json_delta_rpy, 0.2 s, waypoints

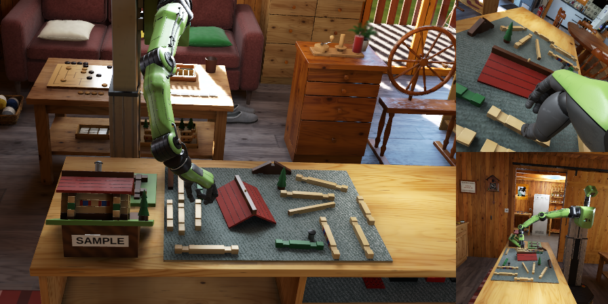R 154 -707 76, 0 11 -99, 100 -3 -1, 26, tips 15 26 124, 24 68 125, 6 68 125, -10 40 66. Base. Camera 38 -2123 1036, 12 87 -49, 99 -9 8

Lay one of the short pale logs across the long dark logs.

{"arm": {"position": {"x": 0.6, "y": -0.9, "z": -10.2}, "rotation": {"roll": 0.3, "pitch": 0.0, "yaw": 0.2}, "thumb": {"thumb_x": 0.1, "thumb_y": -0.1, "thumb_z": 0.0}, "index": {"index_x": -0.1, "index_y": 0.3, "index_z": -0.4}, "middle": {"middle_x": 0.0, "middle_y": 0.2, "middle_z": -0.2}, "ring": {"ring_x": 0.0, "ring_y": -0.1, "ring_z": -0.8}}, "base": {"forward": 1.0, "left": 0.0, "turn_left": 0.0}}
